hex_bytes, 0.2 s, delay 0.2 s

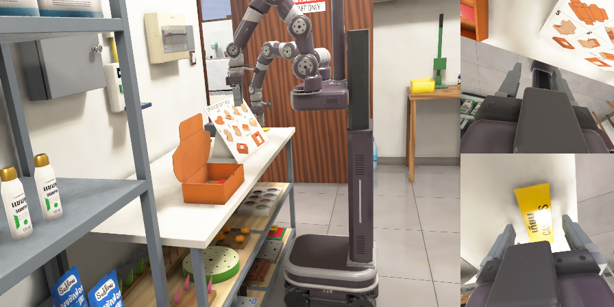R 125 529 2493, 1 100 0, 45 0 89, 93. L 12 274 1818, 0 100 0, 17 0 99, 60. Base. Camera 1339, -2 27 96, 100 9 0

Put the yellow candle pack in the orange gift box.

7F97FD80C80080080002B8008008008008008005CA800800800
